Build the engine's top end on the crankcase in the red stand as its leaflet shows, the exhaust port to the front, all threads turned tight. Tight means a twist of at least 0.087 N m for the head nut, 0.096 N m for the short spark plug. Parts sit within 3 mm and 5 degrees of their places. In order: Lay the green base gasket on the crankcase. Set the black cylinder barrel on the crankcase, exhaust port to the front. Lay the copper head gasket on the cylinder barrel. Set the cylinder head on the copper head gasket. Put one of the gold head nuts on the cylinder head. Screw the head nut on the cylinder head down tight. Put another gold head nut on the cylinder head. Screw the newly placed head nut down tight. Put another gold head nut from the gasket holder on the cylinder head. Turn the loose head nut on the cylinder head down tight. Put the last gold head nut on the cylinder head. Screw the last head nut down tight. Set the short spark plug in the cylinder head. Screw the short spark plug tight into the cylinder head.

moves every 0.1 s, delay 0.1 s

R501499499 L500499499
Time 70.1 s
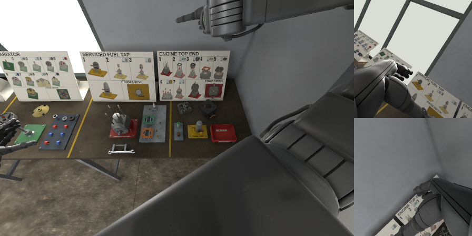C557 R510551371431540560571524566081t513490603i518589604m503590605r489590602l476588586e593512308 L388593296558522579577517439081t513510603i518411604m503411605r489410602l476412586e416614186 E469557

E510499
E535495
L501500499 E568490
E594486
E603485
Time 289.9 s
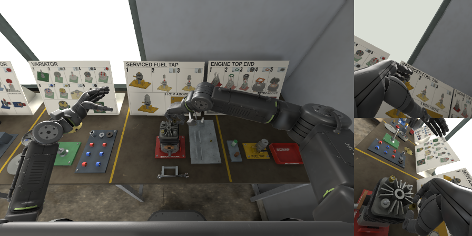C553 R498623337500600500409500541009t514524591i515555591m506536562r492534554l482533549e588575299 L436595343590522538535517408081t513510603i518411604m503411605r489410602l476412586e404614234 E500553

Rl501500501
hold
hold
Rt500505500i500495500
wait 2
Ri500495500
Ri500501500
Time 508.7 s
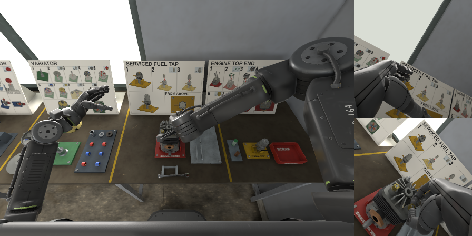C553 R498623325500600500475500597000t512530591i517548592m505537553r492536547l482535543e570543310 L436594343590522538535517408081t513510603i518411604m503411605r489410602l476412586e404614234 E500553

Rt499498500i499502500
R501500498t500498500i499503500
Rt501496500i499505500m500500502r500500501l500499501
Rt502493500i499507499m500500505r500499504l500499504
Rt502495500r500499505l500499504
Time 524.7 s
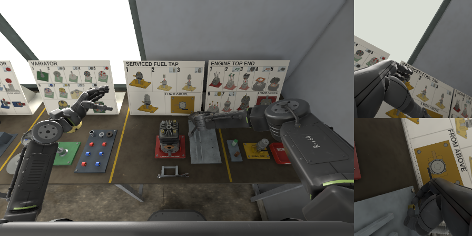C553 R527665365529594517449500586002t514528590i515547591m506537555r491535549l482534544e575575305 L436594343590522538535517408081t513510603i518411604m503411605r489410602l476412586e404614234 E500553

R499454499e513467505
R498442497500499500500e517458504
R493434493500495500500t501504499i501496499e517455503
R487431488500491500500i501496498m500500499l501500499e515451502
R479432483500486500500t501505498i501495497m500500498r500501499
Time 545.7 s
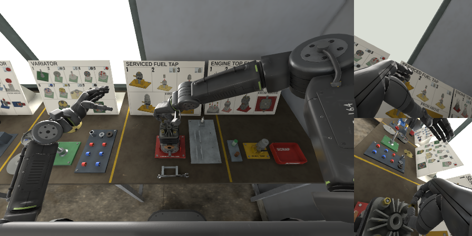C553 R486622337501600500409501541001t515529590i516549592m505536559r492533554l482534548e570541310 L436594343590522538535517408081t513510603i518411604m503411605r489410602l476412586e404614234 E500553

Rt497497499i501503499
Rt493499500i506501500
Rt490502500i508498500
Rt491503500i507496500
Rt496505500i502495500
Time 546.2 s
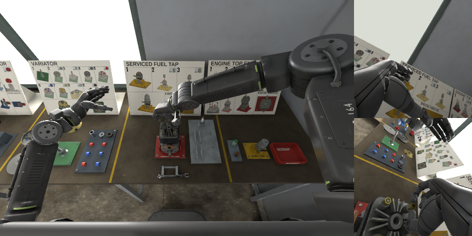C553 R486623337501600500409501541004t508527590i522551592m505536559r492533554l482534548e569541310 L436594343590522538535517408081t513510603i518411604m503411605r489410602l476412586e404614234 E500553

Rt503507499i498493498
Rt507509498i495491497
Rt508506498
Ri496494497
hold
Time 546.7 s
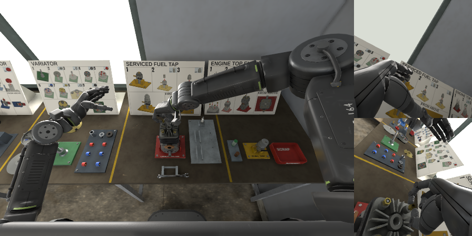C553 R486622337501600500409501541000t508532590i522546592m505536559r492533554l482534548e569541310 L436594343590522538535517408081t513510603i518411604m503411605r489410602l476412586e404614234 E500553

Rt506506497
Rt506507496
Rt507507496i497493496
hold
Ri497493495
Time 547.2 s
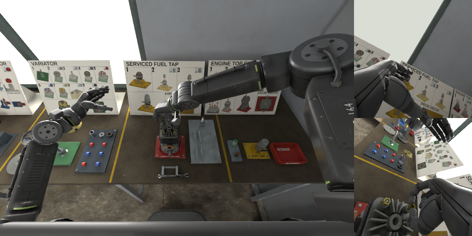C553 R486622337501600500409501541000t511530590i520547592m505536559r492533554l482534548e570541310 L436594343590522538535517408081t513510603i518411604m503411605r489410602l476412586e404614234 E500553

Rt505508495
Rt502499499i498500499
Rt501497499i498502499
Rt501496500i499504500
Rt499497500i500503500
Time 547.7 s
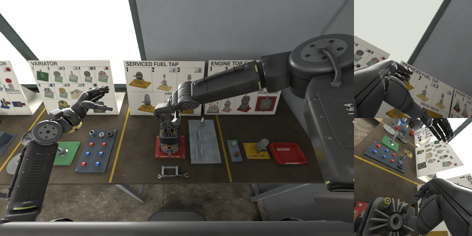C553 R486623337501600500409501541002t515529590i515549592m505536559r492533554l482534548e570541310 L436594343590522538535517408081t513510603i518411604m503411605r489410602l476412586e404614233 E500553

Rt495498500i504502500
Rt491500500i508499500
Rt490503500i508497500
Rt494504500i504495500
Rt501506499i500493498
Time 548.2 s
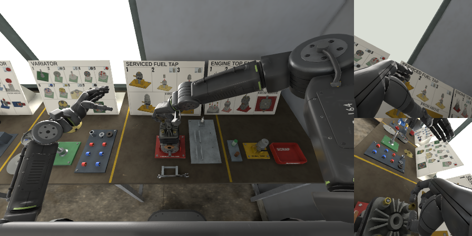C553 R486623337501600500409501541003t506528590i523550592m505536559r492533554l482534548e569541310 L436594343590522538535517408081t513510603i518411604m503411605r489410602l476412586e404614234 E500553

Rt506509498i496491497
Rt507509497i495491496
Rt507505498i496494497
hold
hold
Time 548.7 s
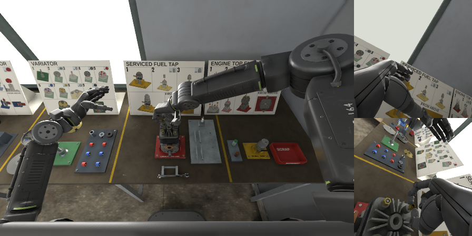C553 R486622337501600500409501541000t508532590i522545592m505536559r492533554l482534548e569541310 L436594343590522538535517408081t513510603i518411604m503411605r489410602l476412586e404614234 E500553

Rt507506497i496494496
hold
Rt506507496
Rt505508496i497493496
Rt505508496
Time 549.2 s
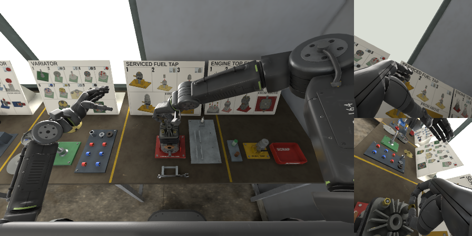C553 R486622337501600500409501541000t512530590i519547592m505536559r492533554l482534548e570541310 L436594343590522538535517408081t513510603i518411604m503411605r489410602l476412586e404614234 E500553

hold
Rt502498499i499501499
Rt501496499i499504499
Ri500504499
Rt497498500i503503500
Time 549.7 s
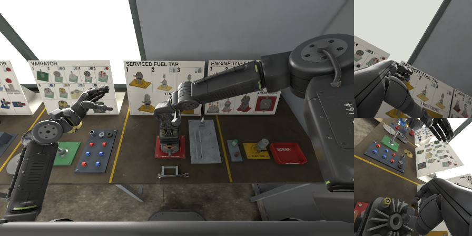C553 R486623337501600500409501541004t516528589i515551592m505536559r492533554l482534548e570541310 L436594343590522538535517408081t513510603i518411604m503411605r489410602l476412586e404614234 E500553

Rt493500500i507500500
Rt490502500i508497500
Rt492503500i505496500
Rt497505500i501495499
Rt504507499i497492498
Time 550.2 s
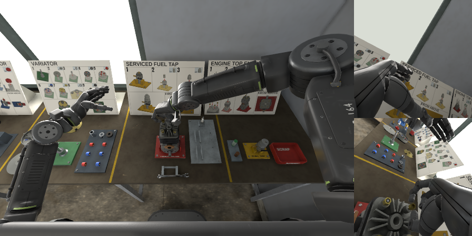C553 R486623337501600500409501541002t505529589i523549592m505536559r492533554l482534548e569541310 L436594343590522538535517408081t513510603i518411604m503411605r489410602l476412586e404614234 E500553

Rt507509498i495491497
Rt507506498
hold
Rt507506497
hold
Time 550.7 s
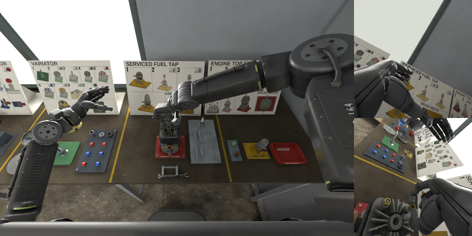C553 R486622337501600500409500541000t508532590i521547592m505536559r492533554l482534548e570541310 L436594343590522538535517408081t513510603i518411604m503411605r489410602l476412586e404614234 E500553

Rt507506496i497493495
hold
Rt506507495i497493495
hold
Rt504508496
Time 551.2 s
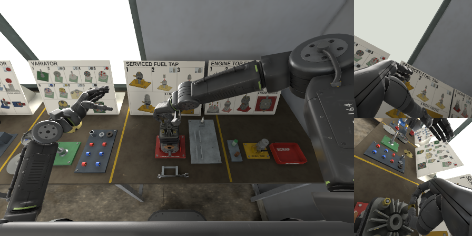C553 R486622337501600500409501541000t514530590i517548592m505536559r492533554l482534548e570541310 L436594343590522538535517408081t513510603i518411604m503411605r489410602l476412586e404614234 E500553

Rt501499500i499500500
Rt501497500i499503500
Rt501496500i499504500
Rt499497499i502503499
R501500499t494499500i505501500
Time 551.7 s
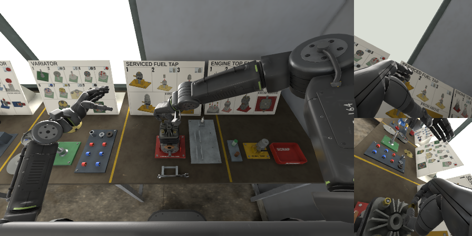C553 R486623337501600500409501541004t515527590i515551592m505536559r492533554l482534548e570541310 L436594343590522538535517408081t513510603i518411604m503411605r489410602l476412586e404614234 E500553

Rt491501500i508498500
Rt491503500i507497500
Rt495504500i503495499
Rt502507499i499493498
Rt506509498i495491497
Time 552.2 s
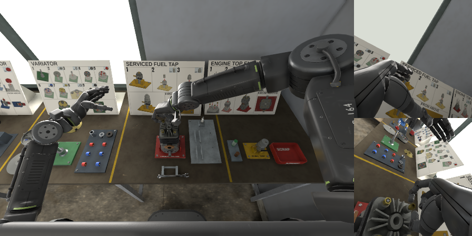C553 R486623337501600500409501541002t505529590i524549592m505536559r492533554l482534548e569541310 L436594343590522538535517408081t513510603i518411604m503411605r489410602l476412586e404614234 E500553

Rt507509497i495492496
Rt506505498i496494497
Rt507505497
hold
Rt507506497i497493496
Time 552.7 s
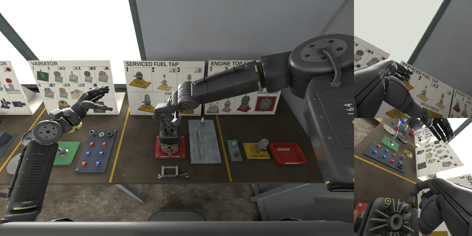C553 R486622337501600500409501541000t509531590i521547592m505536559r492533554l482534548e569541310 L436594343590522538535517408081t513510603i518411604m503411605r489410602l476412586e404614234 E500553

Rt506507496
Rt506507496
Ri498493495
Rt505508496
hold
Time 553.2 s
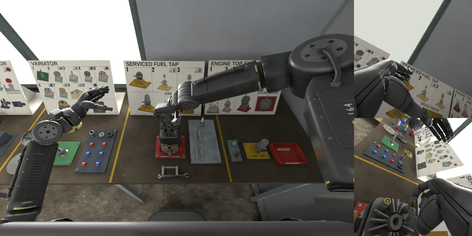C553 R486623337501600500409501541000t514530590i518548592m505536559r492533554l482534548e570541310 L436594343590522538535517408081t513510603i518411604m503411605r489410602l476412586e404614234 E500553

Rt501497500i498502500
Rt501496499i498504499
Rt500496500i500504500
Rt496498500i503502500
Rt492500500i507499500
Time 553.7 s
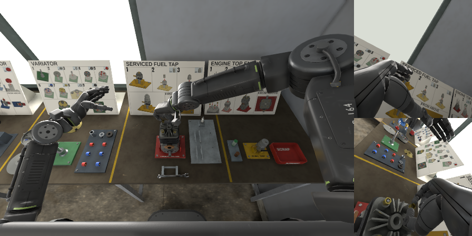C553 R486623337501600500409501541005t516527590i515552592m505536559r492533554l482534548e569541310 L436594343590522538535517408081t513510603i518411604m503411605r489410602l476412586e404614234 E500553

Rt490502500i508497500
Rt493504500i505496500
Rt499506499i501494499
Rt505508498i497492497
Rt507509497i495491496
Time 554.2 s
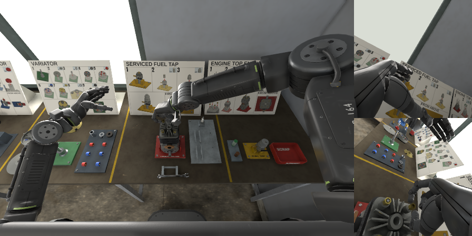C553 R486623337501600500409501541000t505530590i523548592m505536559r492533554l482534548e569541310 L436594343590522538535517408081t513510603i518411604m503411605r489410602l476412586e404614234 E500553

Rt507505499
Rt507505498
hold
Rt507505497i495494496
hold
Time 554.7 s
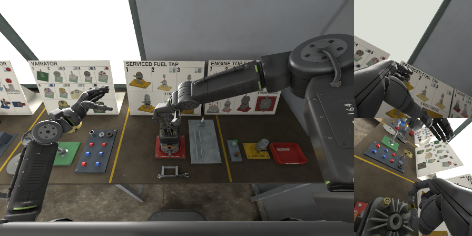C553 R486622337501600500409501541000t509532590i522546592m505536559r492533554l482534548e569541310 L436594343590522538535517408081t513510603i518411604m503411605r489410602l476412586e404614234 E500553

Rt507507496
Rt506507495
hold
Rt504508496
Rt502499500i498501499
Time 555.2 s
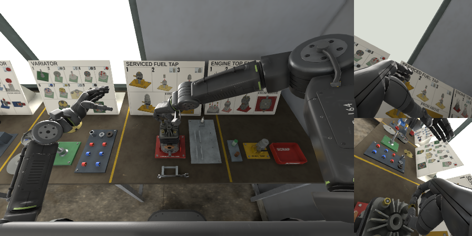C553 R486623337501600500409500541000t514530590i518548592m505536559r492533554l482534548e570541310 L436594343590522538535517408081t513510603i518411604m503411605r489410602l476412586e404614234 E500553

Rt501497500i497504499
Rt501496500i498505500
Rt498497500i501503500
Rt494499500i506500500
Rt490501500i508497500
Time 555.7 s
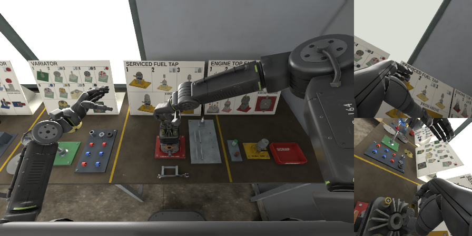C553 R486623337501600500409501541006t514526590i516553592m505536559r492533554l482534548e569541310 L436594343590522538535517408081t513510603i518411604m503411605r489410602l476412586e404614234 E500553

Rt491503500i507496500
Rt496505499i502495499
Rt503507499i498493498
Rt507509497i495491496
Rt508506499
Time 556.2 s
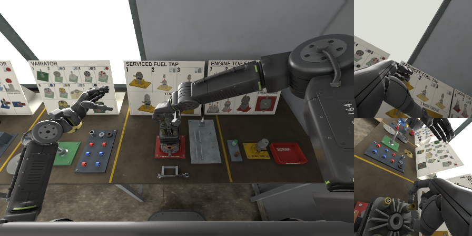C553 R486623337501600500409501541000t507532589i522545591m505536559r492533554l482534548e569541310 L436594343590522538535517408081t513510603i518411604m503411605r489410602l476412586e404614234 E500553

Rt507505498i496494497
hold
hold
Rt507506496i496493495
Rt507507496i496493495
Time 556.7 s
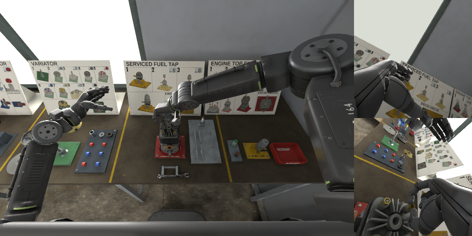C553 R486622337501600500409501541000t510531590i522546592m505536559r492533554l482534548e569541310 L436594343590522538535517408081t513510603i518411604m503411605r489410602l476412586e404614234 E500553

hold
Rt506508496i497493496
hold
Rt502499499i497500499
Rt501497499i498503499
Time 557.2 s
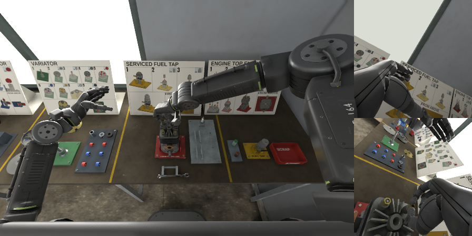C553 R486623337501600500409501541000t515530590i517548592m505536559r492533554l482534548e570541310 L436594343590522538535517408081t513510603i518411604m503411605r489410602l476412586e404614234 E500553

Rt501496499i499505499
Rt499497500i501503500
Rt495499500i504501500
Rt491501500i507498500
Rt491503500i508497500
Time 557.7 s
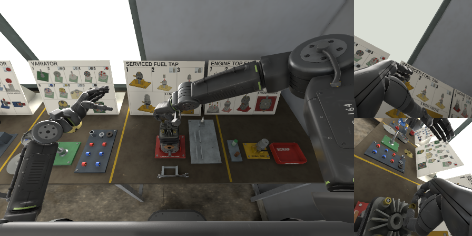C553 R486623337501600500409501541006t512526589i518552592m505536559r492533554l482534548e569541310 L436594343590522538535517408081t513510603i518411604m503411605r489410602l476412586e404614234 E500553

Rt495504500i505496500
Rt501506500i500494499
Rt505508498i495491497
Rt506509497i494491496
Rt506505498i496494497
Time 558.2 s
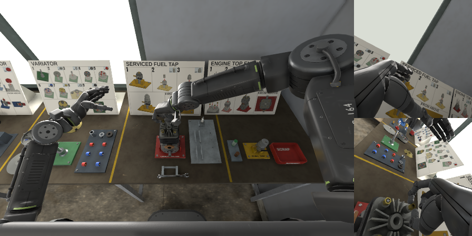C553 R486623337501600500409501541000t507532590i522546591m505536559r492533554l482534548e569541310 L436594343590522538535517408081t513510603i518411604m503411605r489410602l476412586e404614234 E500553

Rt507506498
Rt507506497
hold
Rt506507496i497493496
Ri497493495
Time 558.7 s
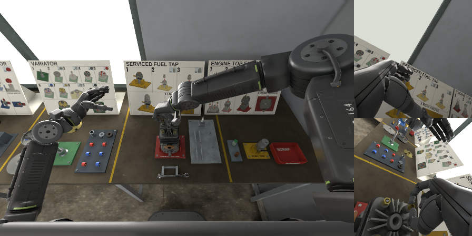C553 R486622337501600500409501541000t511531591i520547592m505536559r492533554l482534548e569541310 L436594343590522538535517408081t513510603i518411604m503411605r489410602l476412586e404614234 E500553

Rt506507495
Rt505508495
Ri499492496
Rt501498500i497501500
Rt501496500i497504500
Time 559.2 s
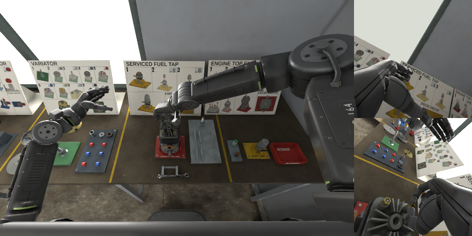C553 R486623337501600500409501541000t515530590i517548592m505536559r492533554l482534548e569541310 L436594343590522538535517408081t513510603i518411604m503411605r489410602l476412586e404614233 E500553

Ri499504499
Rt497498499i503503499
Rt493499500i507500500
Rt490502500i509497500
Rt492503500i505496500
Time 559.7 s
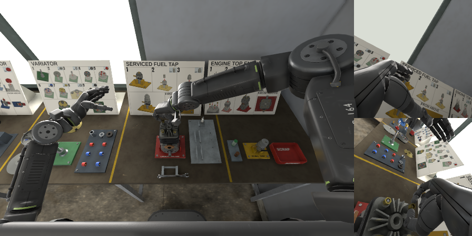C553 R486623337501600500409501541005t513527589i518552592m505536559r492533554l482534548e569541310 L436594343590522538535517408081t513510603i518411604m503411605r489410602l476412586e404614234 E500553

Rt497505499i501495499
Rt504508499i497492498
Rt507509498i495491497
Rt507506498
hold
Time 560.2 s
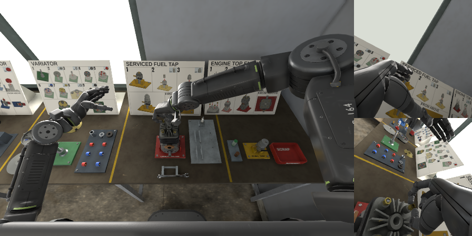C553 R486623337501600500409501541000t507532590i522545591m505536559r492533554l482534548e569541310 L436594343590522538535517408081t513510603i518411604m503411605r489410602l476412586e404614234 E500553

Rt507505497
hold
Rt506506496i496493495
Rt506507496
Rt506507495i497493495
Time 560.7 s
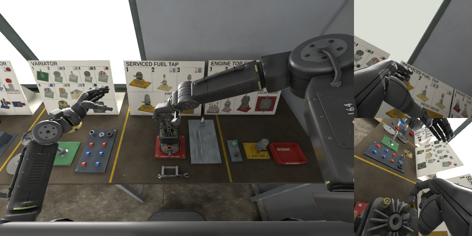C553 R486622337501600500409501541000t510530590i520547592m505536559r492533554l482534548e569541310 L436594343590522538535517408081t513510603i518411604m503411605r489410602l476412586e404614234 E500553

Rt505508496
Ri500492496
Rt501499500i499500500
Rt501497500i499503500
Rt501496500i499505500
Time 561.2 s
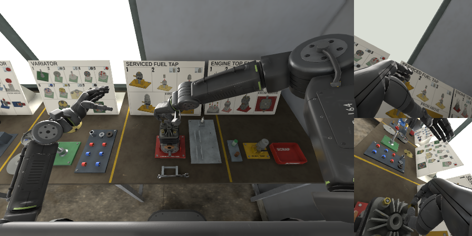C553 R486623337501600500409501541001t515529590i515549592m505536559r492533554l482534548e570541310 L436594343590522538535517408081t513510603i518411604m503411605r489410602l476412586e404614234 E500553

Rt499497500i502503499
Rt494499500i505501499
Rt491501500i508498500
Rt491503500i507496500
Rt496504500i504495500
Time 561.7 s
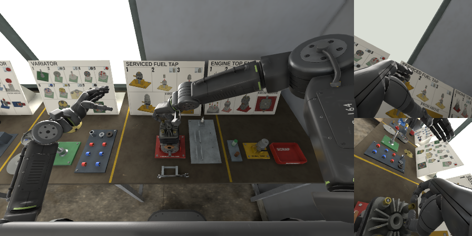C553 R486623337501600500409501541005t510527590i520552592m505536559r492533554l482534548e569541310 L436594343590522538535517408081t513510603i518411604m503411605r489410602l476412586e404614234 E500553

Rt502507499i499493498
Rt506509498i495491497
Rt507509497i495491496
Rt506505498i496494497
Rt507505497
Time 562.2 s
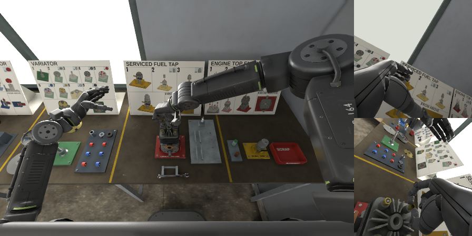C553 R486623337501600500409501541000t508532590i522545592m505536559r492533554l482534548e569541310 L436594343590522538535517408081t513510603i518411604m503411605r489410602l476412586e404614234 E500553

Ri495494496
Rt507506496
Rt507507496
Ri499493495
Rt505508496
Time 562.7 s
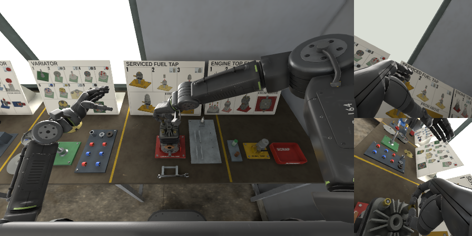C553 R486623337501600500409501541000t513530590i518548593m505536559r492533554l482534548e570541310 L436594343590522538535517408081t513510603i518411604m503411605r489410602l476412586e404614234 E500553

hold
Ri499492496
R501500498t501497500i497502500
Rt501496499i498505499
Rt500496499
